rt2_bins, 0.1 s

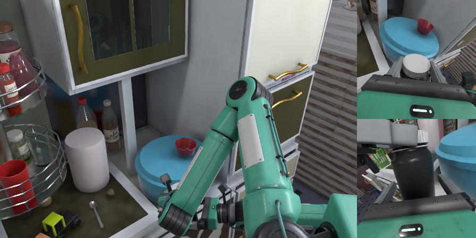R 418 452 61, 7 98 -16, 98 -10 -15, 110. L 432 463 150, 92 4 -40, 12 -98 18, 66. Camera -328 385 898, 84 9 -53, 11 -99 0

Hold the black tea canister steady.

0 128 128 128 128 128 128 0 128 128 128 128 128 128 124
